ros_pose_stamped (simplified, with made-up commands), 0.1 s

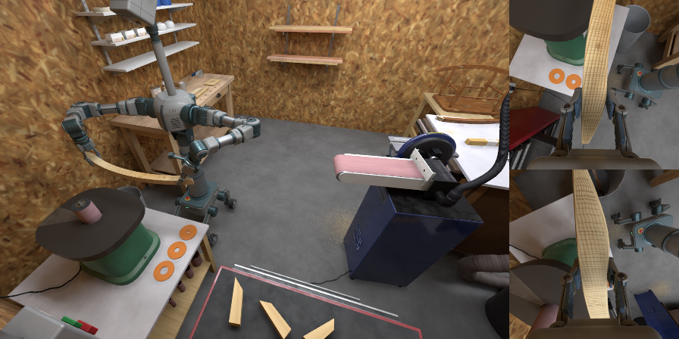R 464 -261 1042, 1 1 -100, -96 27 0, 37. L 445 302 1051, 19 -54 -82, -95 -32 -1, 37. Base. Camera 1027 910 1764, -71 -26 -66, -33 94 -2
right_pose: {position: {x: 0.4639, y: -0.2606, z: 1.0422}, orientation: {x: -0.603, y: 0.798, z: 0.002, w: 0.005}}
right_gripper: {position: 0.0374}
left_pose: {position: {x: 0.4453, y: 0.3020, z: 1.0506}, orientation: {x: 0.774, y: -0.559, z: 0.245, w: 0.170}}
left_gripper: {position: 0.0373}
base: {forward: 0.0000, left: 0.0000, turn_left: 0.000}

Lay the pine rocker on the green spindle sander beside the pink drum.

right_pose: {position: {x: 0.4642, y: -0.2615, z: 1.0431}, orientation: {x: -0.602, y: 0.798, z: 0.000, w: 0.005}}
right_gripper: {position: 0.0000}
left_pose: {position: {x: 0.4449, y: 0.3029, z: 1.0516}, orientation: {x: 0.772, y: -0.560, z: 0.246, w: 0.170}}
left_gripper: {position: 0.0275}
base: {forward: 0.0185, left: -0.0165, turn_left: 0.002}
